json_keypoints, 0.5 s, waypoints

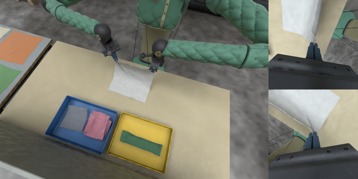R 524 -176 159, 0 25 -97, 69 -70 -18, 2. L 525 89 160, 0 0 -100, -100 1 0, 2. Base. Camera 988 84 847, -39 -9 -92, -31 95 4
{"right": {"points": [523.0, -206.3, 275.3, 515.9, -168.7, 161.0, 531.1, -184.1, 157.1]}, "left": {"points": [525.7, 89.3, 280.0, 514.3, 89.1, 160.0, 536.3, 88.8, 160.0]}, "base": [0.0, 0.0, 0.000]}

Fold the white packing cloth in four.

{"right": {"points": [547.3, -202.1, 265.8, 536.4, -168.2, 150.7, 550.2, -182.2, 147.0]}, "left": {"points": [549.7, 90.0, 270.0, 535.7, 90.7, 150.3, 557.2, 90.4, 149.7]}}
